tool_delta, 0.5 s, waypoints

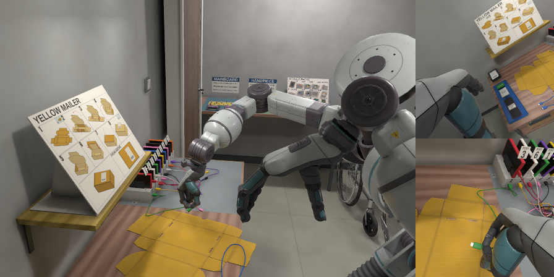R -49 741 1158, 24 86 -44, -62 49 62, 0, tips 23 50 134, 28 64 136, 9 56 78. L 152 346 539, 0 100 0, 100 0 -8, 119, tips 21 14 152, 30 -130 154, 6 -130 154. Base. Camera 825, 1 35 94, 100 -2 0

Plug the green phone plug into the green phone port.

R412534442526514521501t506526483i505477482m500500500 L500500500500500500500 B500500500
